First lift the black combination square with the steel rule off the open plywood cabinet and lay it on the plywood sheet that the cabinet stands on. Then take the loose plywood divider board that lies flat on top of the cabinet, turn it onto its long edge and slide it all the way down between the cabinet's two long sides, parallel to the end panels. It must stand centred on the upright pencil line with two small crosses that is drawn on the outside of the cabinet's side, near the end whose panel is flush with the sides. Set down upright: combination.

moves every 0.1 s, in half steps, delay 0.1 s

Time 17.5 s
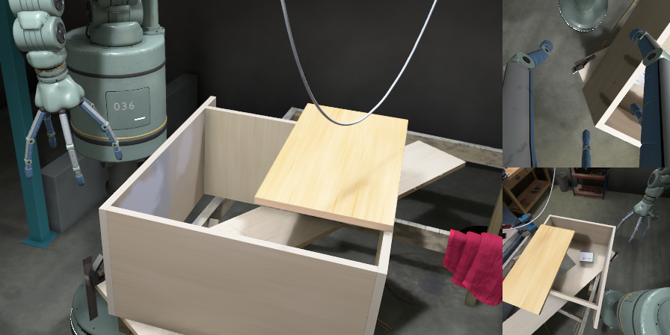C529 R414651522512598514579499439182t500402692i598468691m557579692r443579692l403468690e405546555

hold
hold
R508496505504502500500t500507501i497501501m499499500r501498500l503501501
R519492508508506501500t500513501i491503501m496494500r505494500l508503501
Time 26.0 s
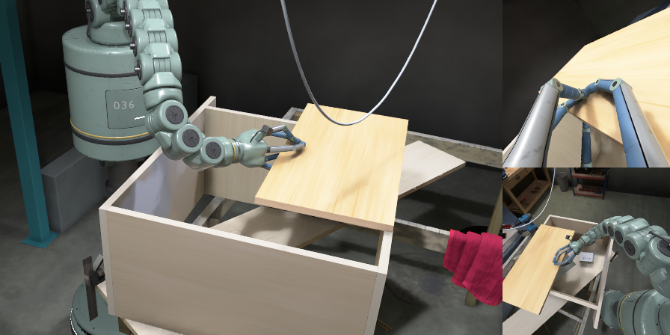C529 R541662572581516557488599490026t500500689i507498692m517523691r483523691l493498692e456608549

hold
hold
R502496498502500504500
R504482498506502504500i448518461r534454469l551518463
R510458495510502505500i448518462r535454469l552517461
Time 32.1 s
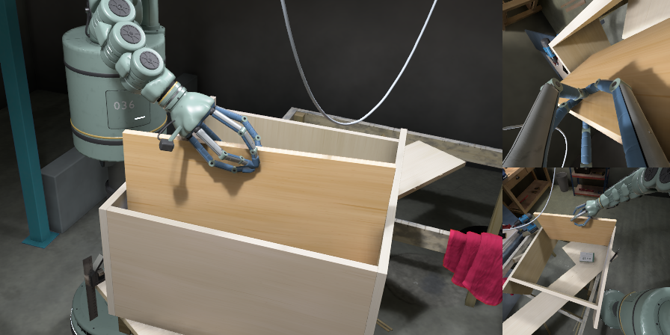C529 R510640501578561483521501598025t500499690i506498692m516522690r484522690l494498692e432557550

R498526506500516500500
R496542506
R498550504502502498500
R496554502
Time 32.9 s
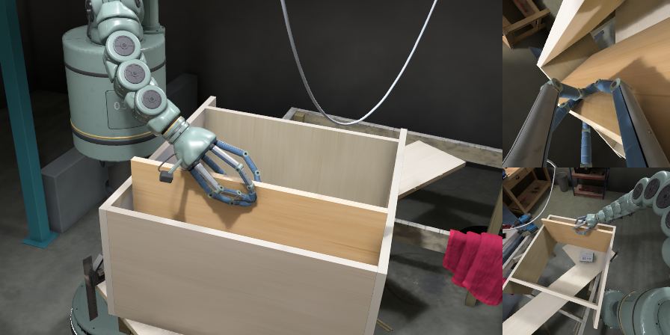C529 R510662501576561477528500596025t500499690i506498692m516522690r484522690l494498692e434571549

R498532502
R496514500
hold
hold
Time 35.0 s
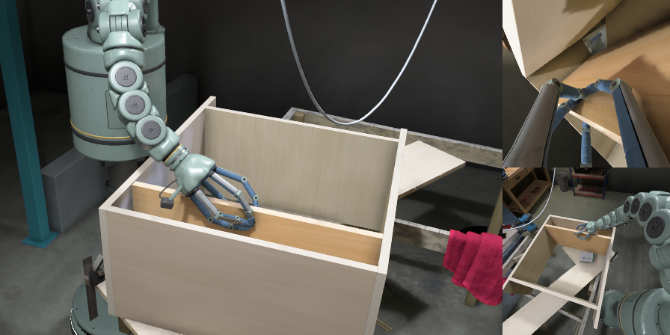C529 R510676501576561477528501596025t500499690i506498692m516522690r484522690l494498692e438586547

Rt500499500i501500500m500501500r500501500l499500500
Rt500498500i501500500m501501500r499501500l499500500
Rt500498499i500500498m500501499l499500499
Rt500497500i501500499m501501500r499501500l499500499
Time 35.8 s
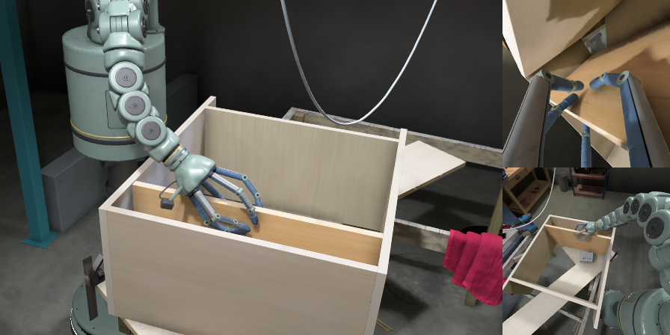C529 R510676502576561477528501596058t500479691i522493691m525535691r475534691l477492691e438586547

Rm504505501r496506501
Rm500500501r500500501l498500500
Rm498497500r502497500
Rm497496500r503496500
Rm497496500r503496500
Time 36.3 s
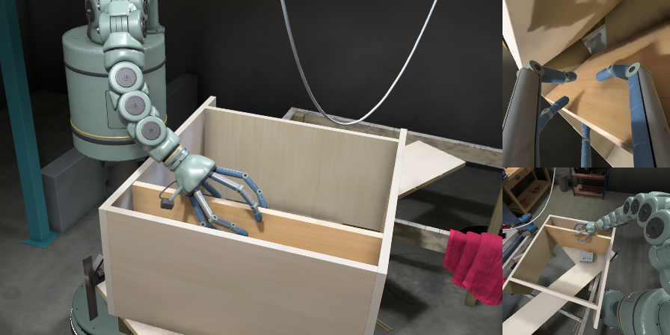C529 R510676502576561477528501596078t500464692i534489692m529540692r471540692l465489691e438586547

Rm497496500r503496500
Rm498497500r503497500
R500494500m498497500r502497500
R500486500m497496500r503497500
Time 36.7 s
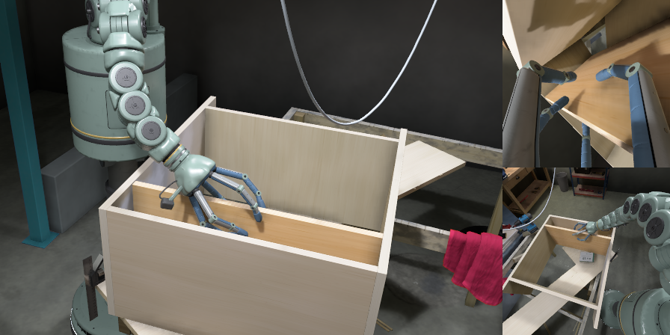C529 R510676502576561477528501596072t500464692i534489692m527537692r473537692l465489691e438586547

R498472500m497496500r503496500
R500452500m497496500r503496500
R500436500m497496500r503496500
R500428500
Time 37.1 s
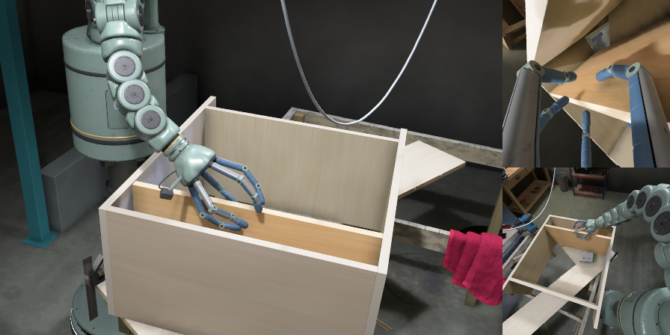C529 R509667502576561477528501596063t500464692i534489692m523532692r477532692l465489691e435577548

R500428500
R502432500
R500448500
R500464498
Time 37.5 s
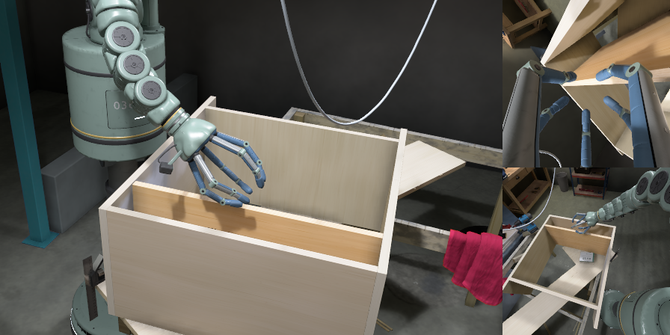C529 R509653502576561477528501596061t500464692i534489692m522530692r478530692l465489691e433565550

R500482498
R500494500
hold
R500500500
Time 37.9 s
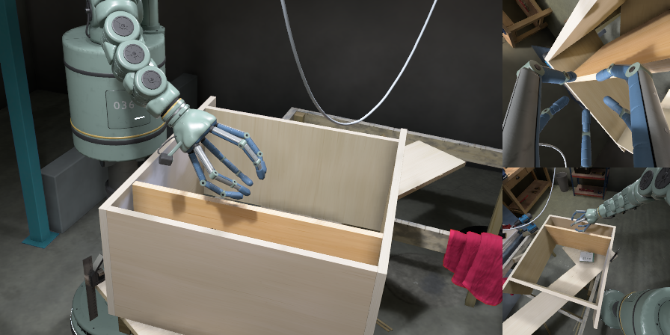C529 R509650502576561477528501596061t500464692i534489692m522530692r478530692l465489691e433563550

hold
hold
hold
hold
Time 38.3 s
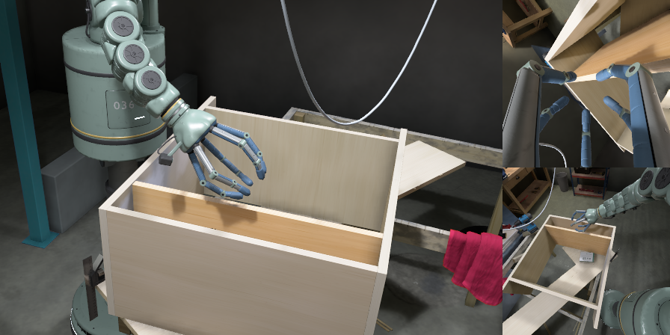C529 R509650502576561477528501596061t500464692i534489692m522530692r478530692l465489691e433563550

hold
hold
hold
hold
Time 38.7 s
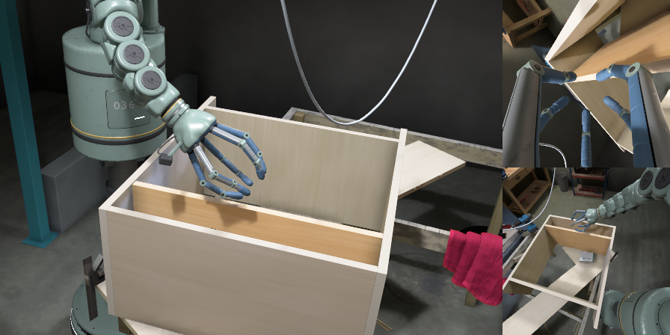C529 R509650502576561477528501596061t500464692i534489692m522530692r478530692l465489691e433563550

done
